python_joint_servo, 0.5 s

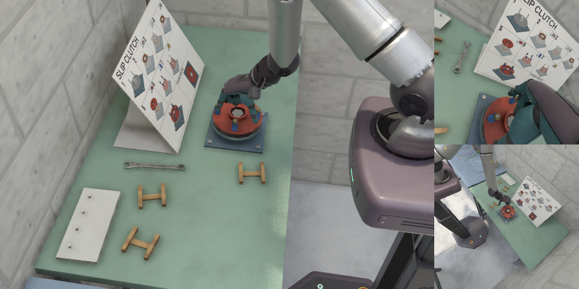R joints 29 59 -19 113 -44 -38 30, 418 -275 982, 0 0 -100, 95 -30 0, 70, tips 16 -12 123, 15 102 125, 6 44 74, -9 40 66, -21 39 60. Torso joints 928. Base. Camera 308 679 1875, 11 -68 -73, -99 -16 0
arm.servo_j([0.501, 1.036, -0.332, 1.979, -0.760, -0.670, 0.519])
arm.gripper.move(0.070)
arm.move_thumb(0.016, -0.012, 0.123)
arm.move_index(0.015, 0.102, 0.125)
arm.move_middle(0.006, 0.044, 0.074)
arm.move_ring(-0.009, 0.040, 0.066)
arm.move_little(-0.021, 0.039, 0.060)
torso.move(0.928)
base.move(0.000, 0.000, 0.000)

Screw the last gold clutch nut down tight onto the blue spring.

arm.servo_j([0.432, 1.044, -0.344, 2.010, -0.522, -0.636, 0.530])
arm.gripper.move(0.034)
arm.move_thumb(0.015, 0.017, 0.124)
arm.move_index(0.014, 0.081, 0.125)
arm.move_ring(-0.010, 0.040, 0.066)
arm.move_little(-0.021, 0.039, 0.059)
